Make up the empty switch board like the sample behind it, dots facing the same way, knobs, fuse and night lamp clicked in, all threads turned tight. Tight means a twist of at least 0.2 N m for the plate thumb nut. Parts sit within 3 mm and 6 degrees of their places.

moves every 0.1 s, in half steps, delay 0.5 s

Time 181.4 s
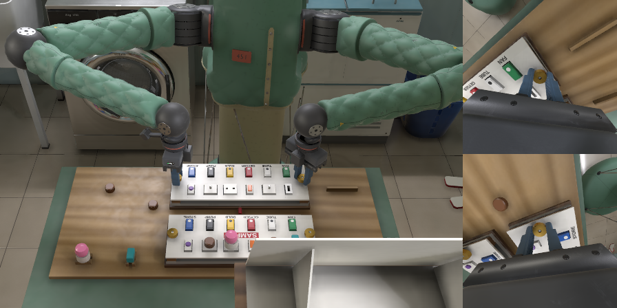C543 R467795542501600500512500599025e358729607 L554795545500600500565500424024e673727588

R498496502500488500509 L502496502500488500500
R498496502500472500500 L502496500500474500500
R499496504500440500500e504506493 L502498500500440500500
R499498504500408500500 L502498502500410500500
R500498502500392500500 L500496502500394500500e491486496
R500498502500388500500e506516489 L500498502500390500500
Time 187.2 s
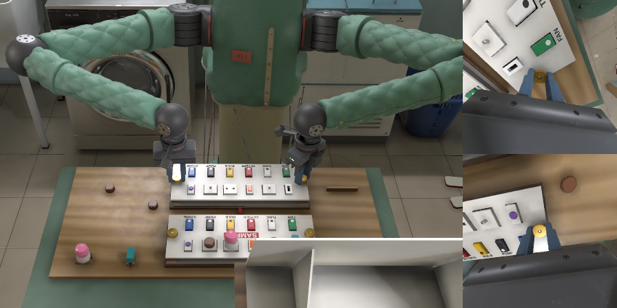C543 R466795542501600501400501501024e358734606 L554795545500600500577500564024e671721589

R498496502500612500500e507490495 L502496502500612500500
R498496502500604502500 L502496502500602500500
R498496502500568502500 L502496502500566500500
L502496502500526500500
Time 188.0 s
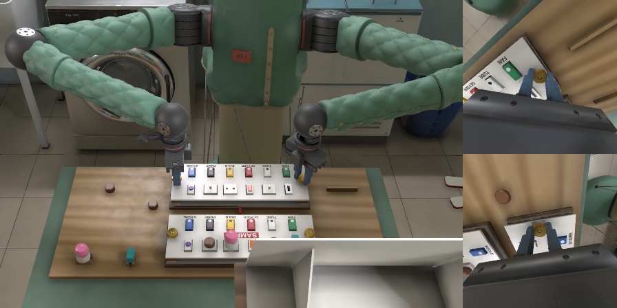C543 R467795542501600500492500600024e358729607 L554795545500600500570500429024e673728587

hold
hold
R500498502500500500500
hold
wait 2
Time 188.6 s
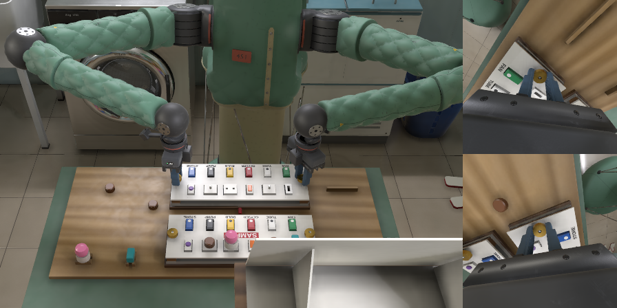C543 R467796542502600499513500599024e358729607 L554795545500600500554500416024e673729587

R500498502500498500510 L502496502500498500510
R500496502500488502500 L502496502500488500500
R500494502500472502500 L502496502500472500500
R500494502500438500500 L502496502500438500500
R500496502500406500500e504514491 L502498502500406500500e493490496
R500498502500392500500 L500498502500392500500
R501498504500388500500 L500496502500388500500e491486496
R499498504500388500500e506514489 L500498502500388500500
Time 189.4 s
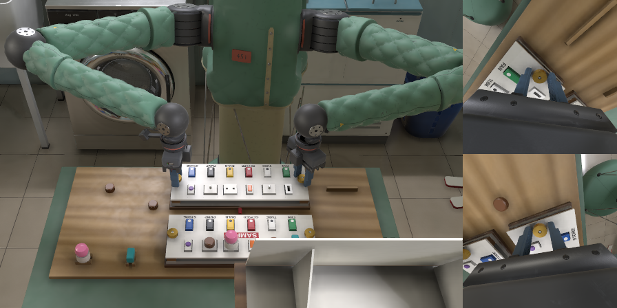C543 R466795542501600499507500600034e358730607 L554795545500600500559500419034e673729587

R502496502500388500500 L500496502500388500500
R502498502500388500500 L502498502500386500500e491488496
R502498502500388500500e506512489 L502498502500388500500
R500496502500388500500 L500496502500388500500
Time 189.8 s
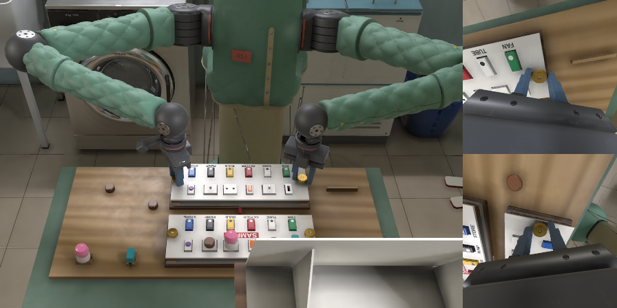C543 R466795542501600500453500588034e358731607 L555795545500600500593500462034e673727588

R500496502500388500500 L500496502500388500500e489484496
R500498502500388500500 L502498502500388500500
R500498502500388500500e506512491 L502498502500388500500e489484496
R502498502500386500500 L502498502500386500500
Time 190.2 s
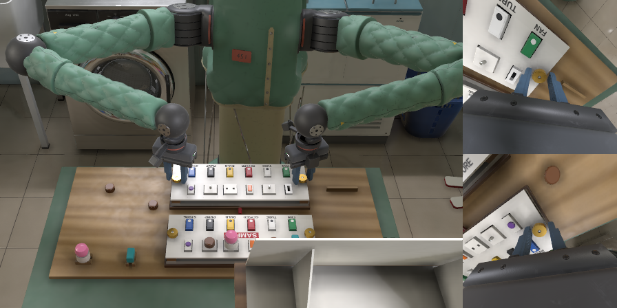C543 R466795542500600501402500518034e358734606 L555795545500600500587500550034e672724589

R502496502500388500500 L500496502500388500500e487484495
R500498502500386500500e504514493 L500496502500386500500
R500496500500388500500 L500496502500388500500
R500496500500390500500e504510491 L502498502500390500500e489486496
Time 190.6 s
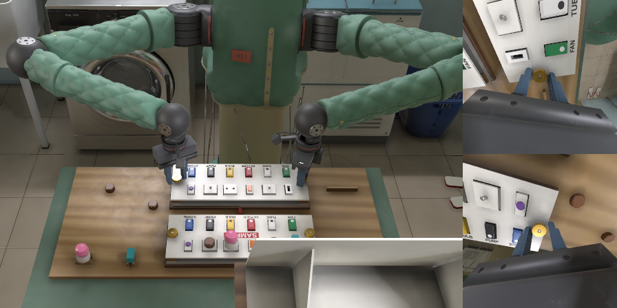C543 R466795542499600501419500442034e358736605 L555795545500600500524500597034e671720589

R502498502502390500500 L502498502500390500500
R502498502502390500500 L502498502500388500500e486480497
R502498502500388500500e503510495 L500498502500388500500
R500496502500388500500 L500496502500388500500
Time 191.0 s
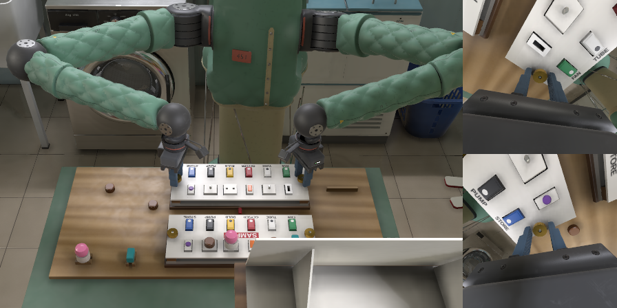C543 R466795542498600500487500401034e358738605 L554795545500600500446500584034e670715590

R500496502500388500500 L500496502500388500500e488480498
R502498500500388500500 L502498500500388500500
R502498500500386500500e504512493 L502498500500386500500e484476499
R502498502500390500500 L502498502500388500500
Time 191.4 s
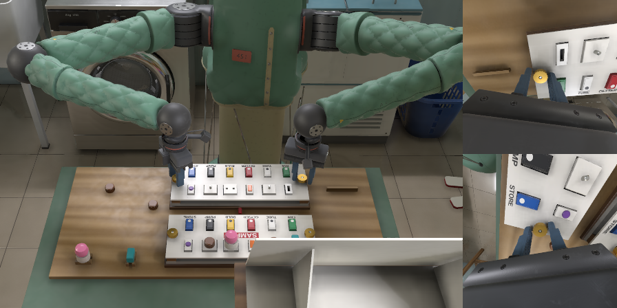C543 R466795542498600500553501415034e358740605 L555795545500600500405500530034e669711591

R502496502500392500500 L500496502498390500500e484474499
R502496502500400500500 L500496502498400500500
R502496502500416500488e506506493 L502496502500418500488e484480497
R502498502500460500500 L502498502500460502500
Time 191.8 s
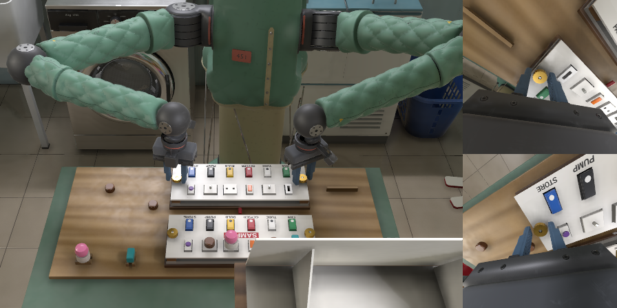C543 R466795542499600499598501480034e357742605 L554795545500600500413501452034e667706592

R502496502500506500500 L502496502500506502500
R500498502500556500500 L502498502500556500500
R500498500500590502500 L502498502500592500500e503532484
R500498500500608502500 L502498502500608500500
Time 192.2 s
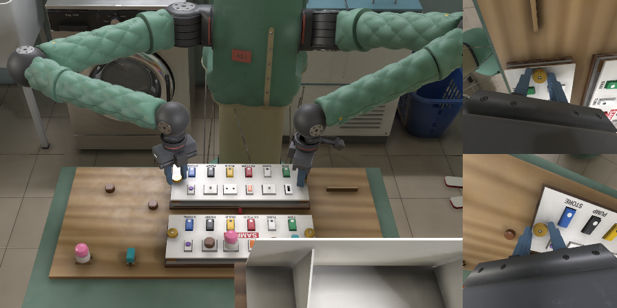C543 R466795542500600498580501560034e357743605 L554795545500600500478500402034e664700593

R500498500500612500500e508492491 L502498502500610500500e505534487
R500498502500610500500 L502498502500610500500
R498498502500610502500 L501498504500612500500e503532486
R498498502500610502500 L501498504500610500500
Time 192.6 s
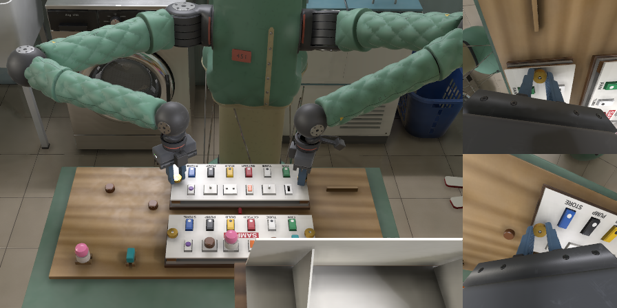C543 R466795542500600499588500548024e357743605 L555795545500600500465500406024e665700593

R498498502498614502500e506492493 L501498504500612500500e502526488
R498498502498614502500 L503498505500612500500
R498498502500612500500 L503498505500610498500
R498498502500612500500e506494493 L503498505500612498500e502530488
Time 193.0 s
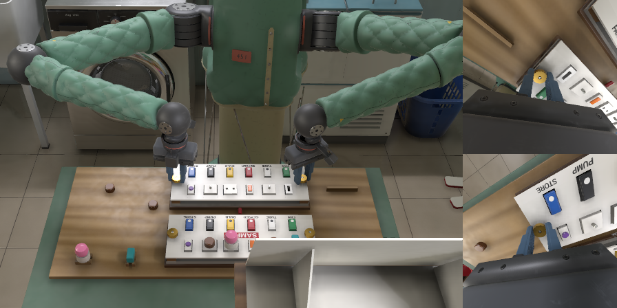C543 R466795542499600499598500481024e357741605 L554795544500600500413500451024e667706592

R497498504500612502500 L504498503500612500500
R497496504500612502500 L504498503500612500500e500524490
R497496504500610502500 L504498503500610498500
R497496504500610502500e505492495 L504498503500608498500e498522489
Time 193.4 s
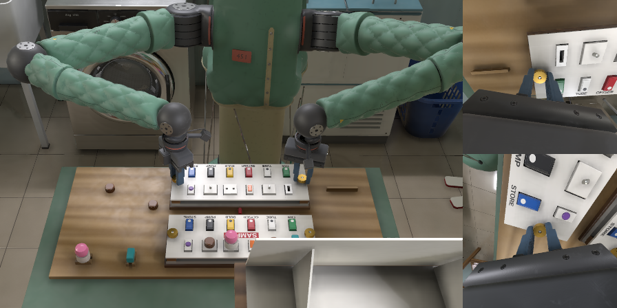C543 R466795542499600500547500412024e358740605 L554795544500600500407500536024e669711591

R497496504500612502500 L504498503500612500500
R497496504500612502500e505492495 L504498503498612500500e498526489
R499496504502612500500 L504498503498612500500
R499496504502612500500e505492495 L504498503500610498500e498520489
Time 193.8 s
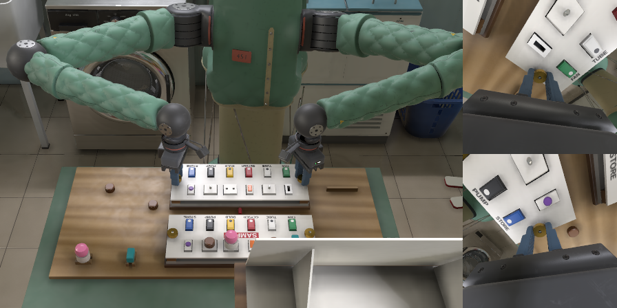C543 R466795542499600501471500404024e358738605 L554795545499600500460500592024e670716590

R499496504500612500500 L504498501500612498500
R499496504500612502500e505490495 L502498500500612500500e498520491
R499496504502612502500 L502498500500610500500
R499496504502614500500 L504498501498612500500e496520491
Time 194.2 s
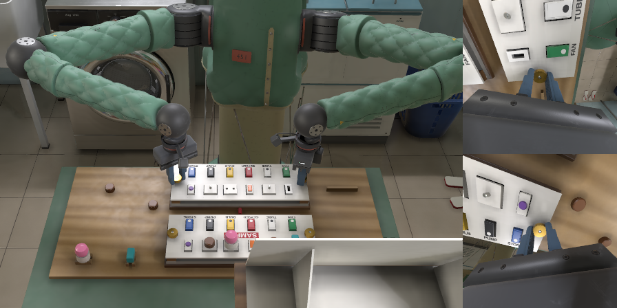C543 R466795541500600501417500445024e358736605 L554795545499600500528500596024e671720589

R499496504500610500500 L502498500498610500500
R499496504500610502500e507488495 L502498502500610500500e498520491
R499496504500612502500 L502498502500612500500
R500496502500612500500e507488493 L502498502500610500500e499518494
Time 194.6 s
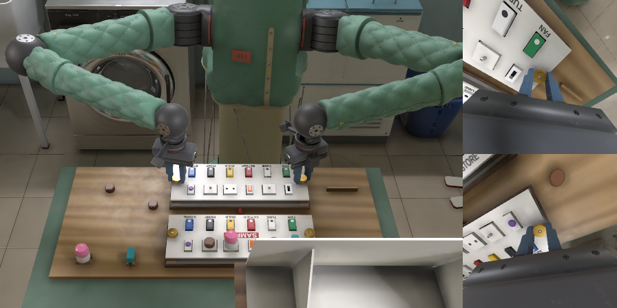C543 R466795541501600501402501520024e358734606 L554795545500600500588500548024e672724588

R500496502500606500500 L502498502500604500500
R500496502500570500500 L502498502500568500500
hold
L502498502500504500500
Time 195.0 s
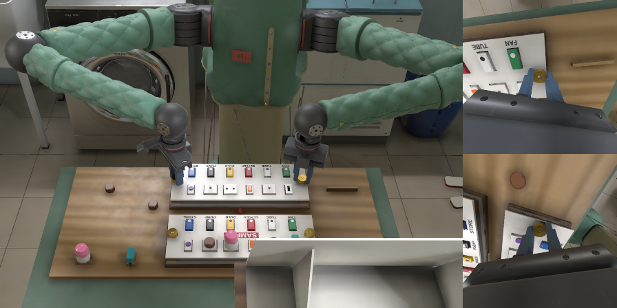C543 R466795542501600500446501584024e357732607 L554795545500600500596500471024e672727588

hold
hold
R500496502500490500510 L502498502500488500510
R502496502500474500500 L502498502500472500500e496494497
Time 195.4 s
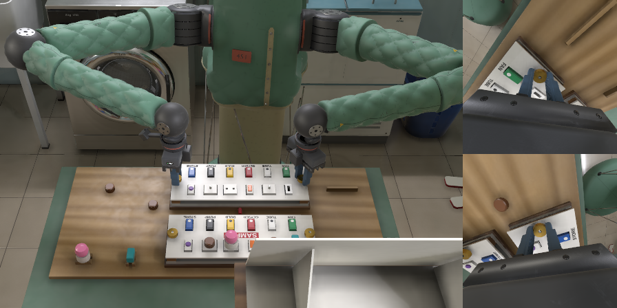C543 R466795542501600499511501599024e358730607 L554795545500600500556500417024e673730587

R502496502500438500500e506504491 L502498500500438500500
R502496502500406500500 L500496500498406500500
R500498502500392500500 L500496502500392500500e495490497
R500498502500390500500 L500498502500390500500
R502498502500386500500e507514487 L500496502500386500500e493488496
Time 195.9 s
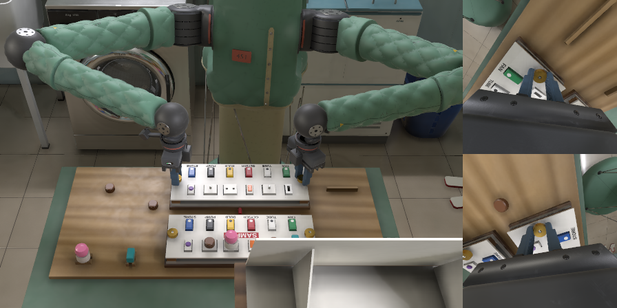C543 R466795542501600499510501599024e358730607 L554795545500600500557500418030e673730587

R502496502500388500500 L500498502500388500500
R501498504500388500500 L502496502500388500500e493488496
R499498504500388500500 L502498502500388500500
R500496502500388500500e506512489 L500496502498388500500e489484496
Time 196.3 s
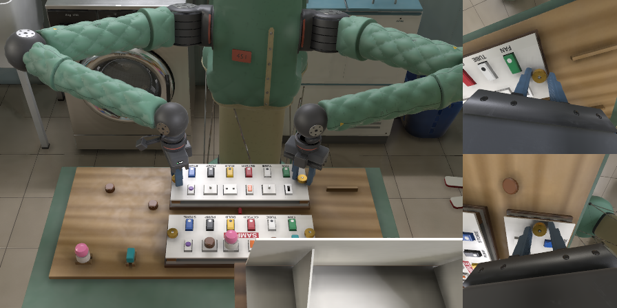C543 R466795542502600500455501589034e357731607 L555795545500600500592500462034e673727588

R500496502500386500500 L500498502498386500500
R502498502500390500500e506512489 L500496502500390502500e490484498
R502498502500386498500 L502498502500386502500
R502496502500390498500e506512491 L502496502500390500500e489484496
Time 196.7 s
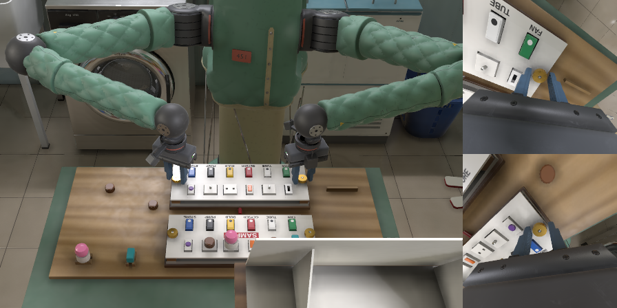C543 R466795542501600502404500528034e358734606 L555795545500600500591500541034e672724588

R500496502500388500500 L502498502500388500500
R500498502500388500500e506510491 L502496502500388500500e489482496
R500498502500386500500 L502498502500386500500
R500496502500386498500 L500496502500386500500e487482495
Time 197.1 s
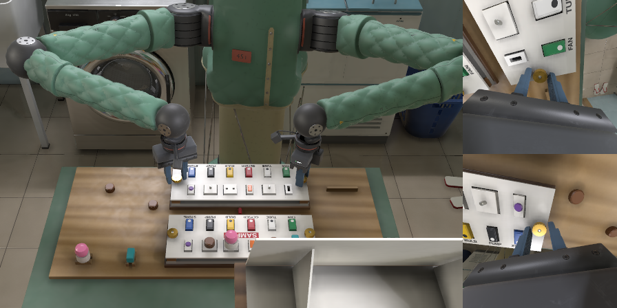C543 R466795542499600502413500450034e358736605 L554795545500600499533501594034e671720589

R502498502500388500500 L500498502500388502500e486482497
R502498500500390500500 L500496502500390502500
R502496500500388500500e504510493 L502498502500388500500e487482495
R500496500500388498500 L502498502500388500500
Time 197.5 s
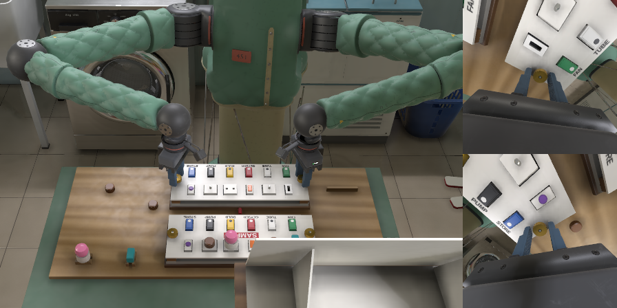C543 R466795542498600501475501403034e358738605 L555795545500600499456501590034e670716590

R500498502500386500500e503508495 L500498502500386500500e484478497
R502500502500386500500 L502496502500386500500
R502496502500388500500 L502496502500388500500e484478499
R502496502500390500500 L502498502500388502500
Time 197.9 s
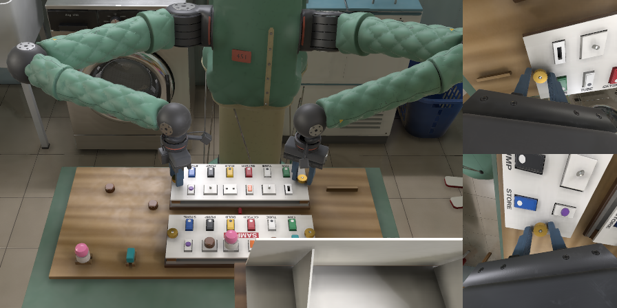C543 R466795542498600500553501415034e358740604 L554795545500600499405500530034e669711591

R502496502500388500500e503510495 L500498502500388500500e480476496
R502498502500396500500 L502498502500398500500
R500498502500418500488 L500496502498418500488
R500498502500460500500 L502498502500458500500e491492496
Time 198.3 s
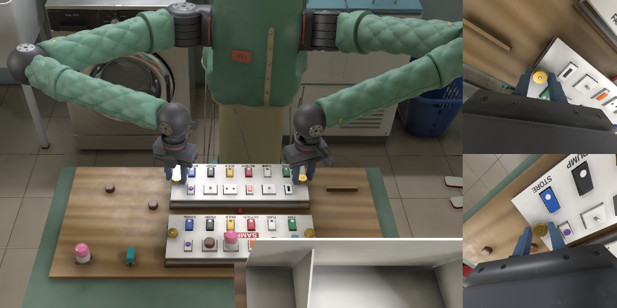C543 R466795542499600499598501480034e357742605 L555795545501600500412501452034e667706591

R502496500500506500500 L500496500500506500500
R502496500500556500500e508494491 L502496502500558500500
R502496500500590502500 L502496502500592500500
R500496500500608502500 L502496502500606500500e509532487
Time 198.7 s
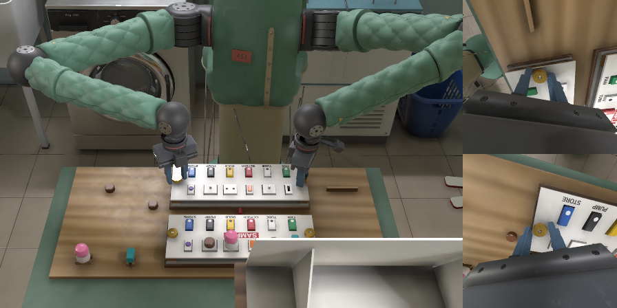C543 R466795542500600499584501554034e357743605 L554795545500600500470501404034e665701593

R500496500500612500500e507492493 L502496502500608500500
R500496500498612500500 L502496502500610500500
R498496502498610502500 L502496502500610500500e507534487
R498496502500610502500 L502496502500610500500
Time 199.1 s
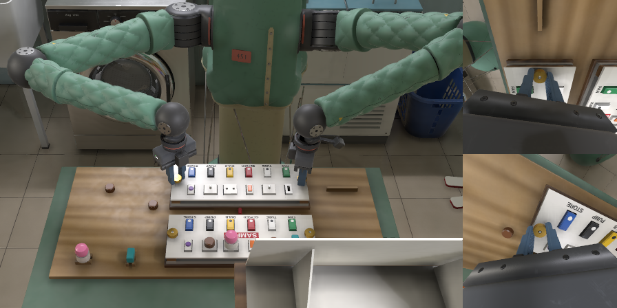C543 R466795542500600499583500555024e357744605 L554795545501600500472501404024e664700593

R498496502500610502500e508494491 L502496502500608500500e502526488
R498496502500612502500 L504496503500610500500
R498496502500612502500e507492493 L504496503500610500500e502526490
R498496502500612502500 L504496503500610498500
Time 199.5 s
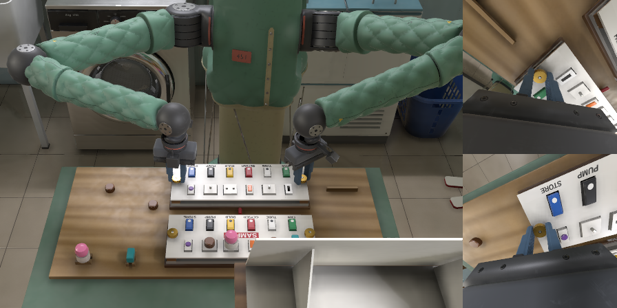C543 R466795542499600500598501481024e357742605 L554795545501600500413500451024e667707591

R497496504500612502500 L504496503498610498500e500524490
R497496504500612502500 L504496501500610498500
R497496504500614502500e505490495 L504496501500610500500e500524490
R497496505500612502500 L504496501500610500500
